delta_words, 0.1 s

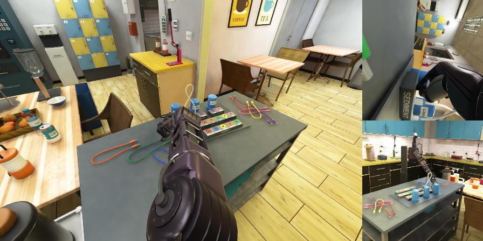R -38 550 727, 61 51 60, -58 -23 78, 0, tips 5 35 102, 13 53 106, 6 37 53, -8 36 47, -18 35 43. Base. Head -78 37. Camera 599, 0 60 80, 100 0 0

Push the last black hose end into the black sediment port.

R right 1 up 2 away 2 tipnear 1t510522489i506471486r500500500l501500501 B500500500
